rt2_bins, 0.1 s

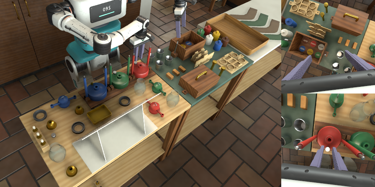R 294 136 102, 0 0 -100, 2 -100 0, 32. L 345 443 229, 22 13 -97, 50 -87 0, 128. Base. Camera 1107 -633 1059, -45 47 -76, 63 77 10

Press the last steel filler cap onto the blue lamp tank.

0 143 126 129 128 129 131 184 128 128 128 128 128 128 0 128 128 128
